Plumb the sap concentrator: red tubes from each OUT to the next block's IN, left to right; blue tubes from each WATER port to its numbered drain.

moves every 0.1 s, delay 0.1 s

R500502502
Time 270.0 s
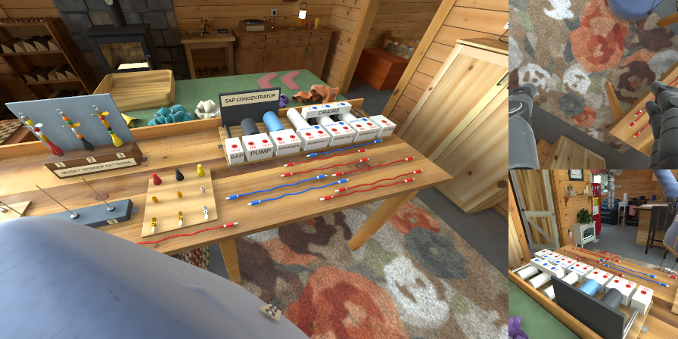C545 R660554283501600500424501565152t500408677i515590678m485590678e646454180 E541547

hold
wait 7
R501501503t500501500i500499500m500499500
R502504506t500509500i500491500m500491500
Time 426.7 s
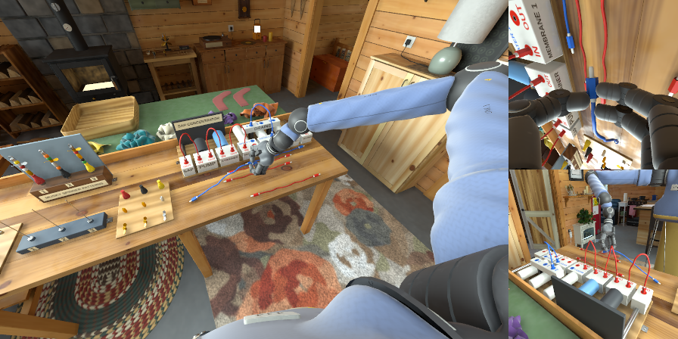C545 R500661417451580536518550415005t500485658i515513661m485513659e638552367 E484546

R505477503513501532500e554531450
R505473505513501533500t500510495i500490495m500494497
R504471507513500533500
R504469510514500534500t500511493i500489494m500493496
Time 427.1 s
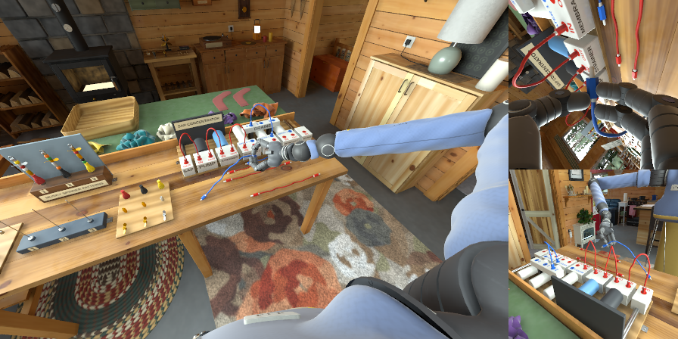C545 R500648419425545549491566425005t500485659i515513661m485512659e658564350 E484546

R505465513515501535500
R505462514515501536500t500512493i500488494m500492496e494533500
R504459515516501538500
R502460518516501537500t500513492i500487493m500492496
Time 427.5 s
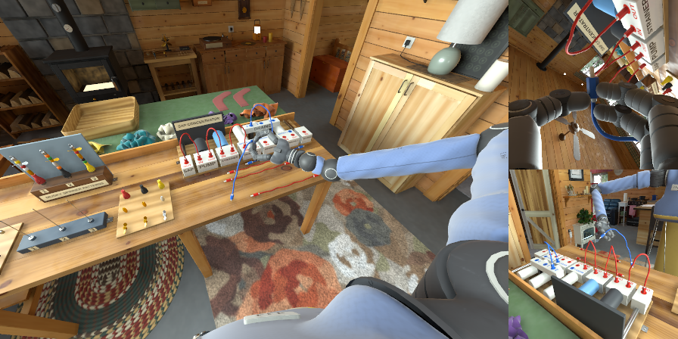C545 R501629424416495553458568440004t500485659i515513661m485511659e661577345 E484546

R500466522515501534500
R497475528512501529500t500514491i500486492m500492495e457544525
R495488536507502521500e457535524
R494502542500501513500e466524518
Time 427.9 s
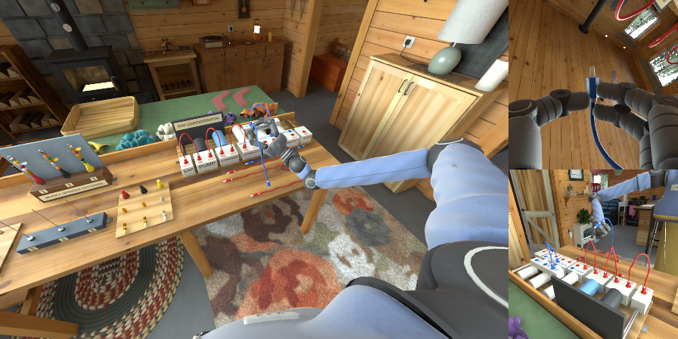C545 R501614433428451549431554451004t500485659i515513661m485510658e646596353 E484546

R494518546491500504500t500515491i500484492m500491496e480508512
R495532546482500497500t500516490m500491495e495493507
R498541544474499492500e509479502
R499548541467497489500t500517489i500483491m500490495e517469499
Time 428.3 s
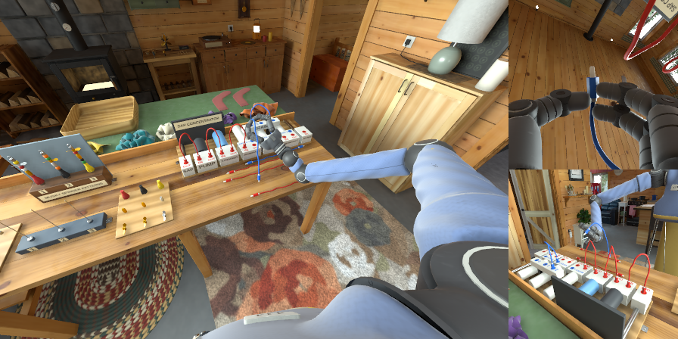C545 R499622452429457556430542443003t500486659i515513661m485510658e637601359 E484546

R501550539463497487500e518461500
R501551537462497486500t500518488i500482490m500489494e514459503
R502548536465497486500e506462507
R502541534470498488500t500519487i500481489m500488493e498467511
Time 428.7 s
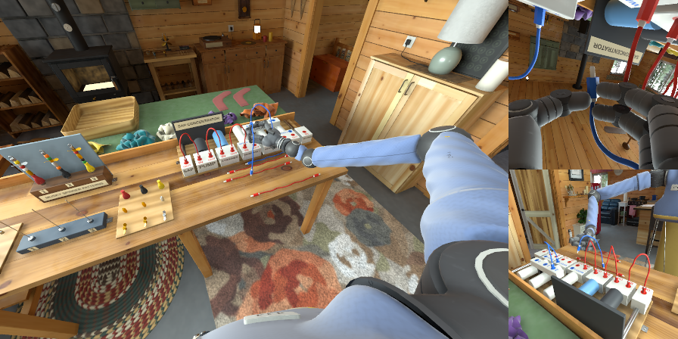C545 R499643468422499563438518424003t500486659i515513662m485509659e640590360 E484546

R502531528476498491500
R502522521483499493500
R501512514491500495500t500520486i500479488m500488493
R500506507496500497500
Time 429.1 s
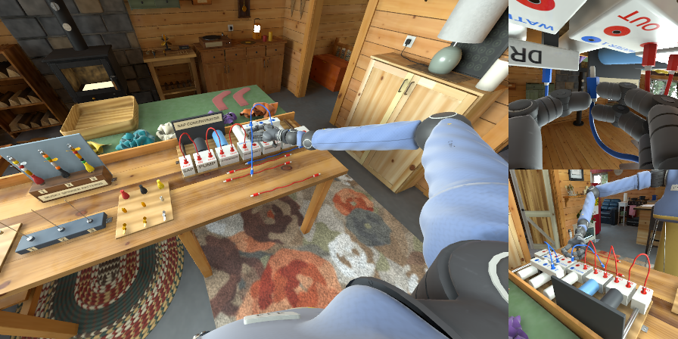C545 R499655477422525557441501419002t500486659i515513662m485509658e637583364 E484546

R500503503498500499500
hold
Ri500480489
Rt500522484i500478487m500487492
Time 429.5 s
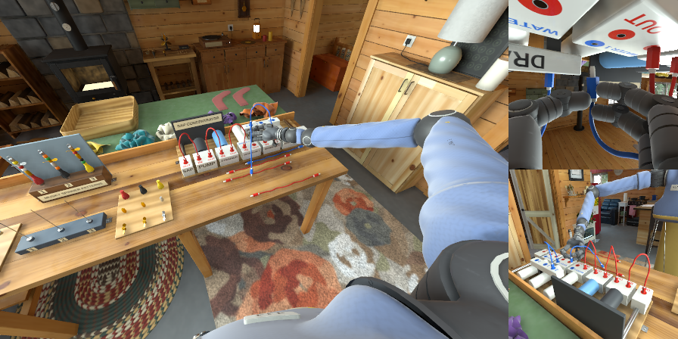C545 R499655478422528557441500419002t500486659i515513662m485508658e636581365 E484546

Rt500523484i500477487m500486492
Rm500486491
hold
hold
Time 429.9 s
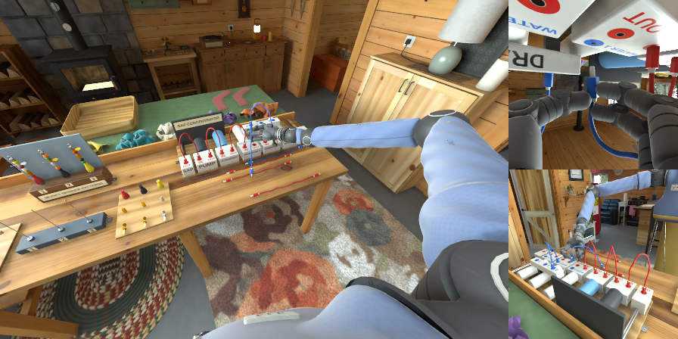C545 R499655478422528557441500419002t500486660i515513662m485508658e636581365 E484546

hold
hold
hold
hold
hold
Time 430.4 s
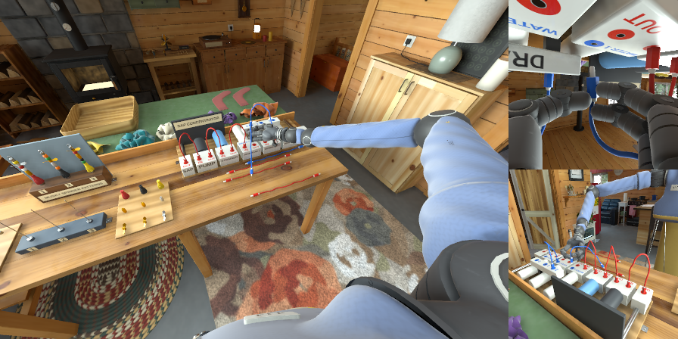C545 R499655478422528557441500419002t500486660i515513662m485508658e636581365 E484546

hold
R501505502499500503500
R502508502498501507500
R503512502497502509500
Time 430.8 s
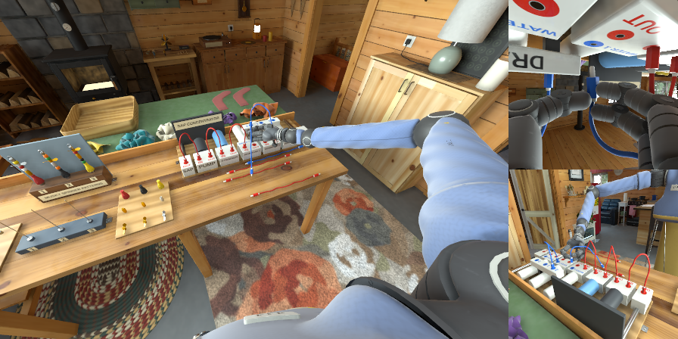C545 R499656478422526556441498419001t500486660i515513662m485508658e636582365 E484546

R503514502497502509500
R502514502498501507500
R501513501
R500512501
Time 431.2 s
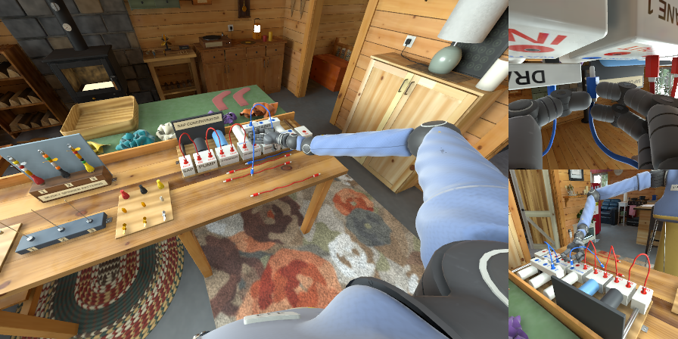C545 R500660479420520557440489421001t500486660i515513662m485508658e635589364 E484546

R499510501
R499508501
R500506501
hold
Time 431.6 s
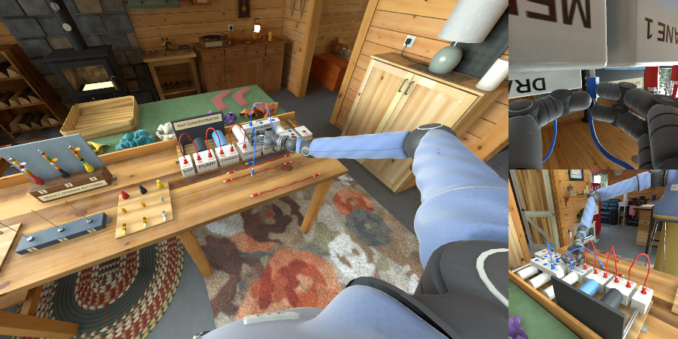C545 R500663478420519557440489421001t500486660i515513662m485508658e634591364 E484546

hold
hold
R500507501
R500509501
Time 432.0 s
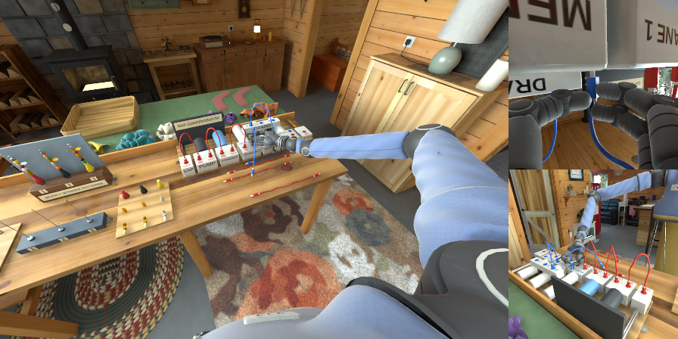C545 R501663479420519557440489421001t500486660i515513662m485508658e634592365 E484546

R500512501e500497501
R500514501
R500514501
R501516500
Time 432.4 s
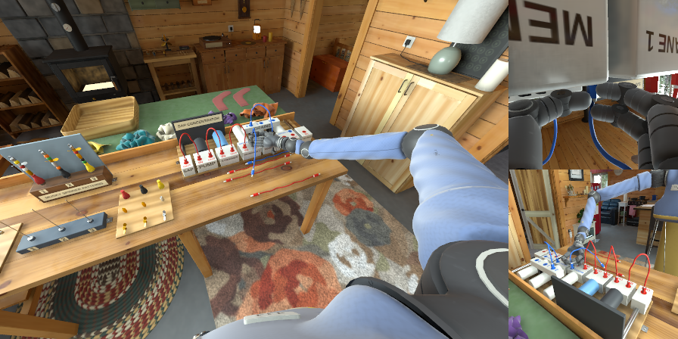C545 R500665480420519557440489421001t500486660i515513662m485508658e633592366 E484546

R501518500
R501520501
hold
hold
